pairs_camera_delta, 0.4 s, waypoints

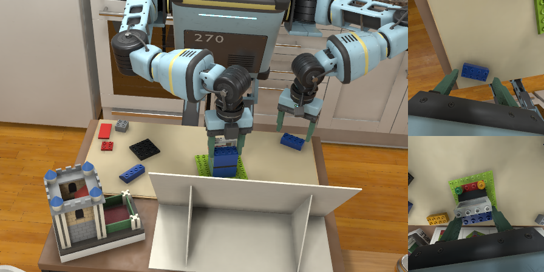R 55 39 1272, -5 76 65, 98 -7 17, 62. L 258 -12 1412, -6 76 64, -88 -34 32, 78. Base. Camera 956, 5 -76 -65

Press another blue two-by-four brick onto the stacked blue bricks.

R: position x=+0 y=+0 z=+0 rotation rx=+0.5 ry=-0.3 rz=-0.3 grip=-10 | L: position x=+1 y=+4 z=+2 rotation rx=+0.0 ry=-0.4 rz=+0.2 | base forward=+0 left=+0 turn_left=+0.0
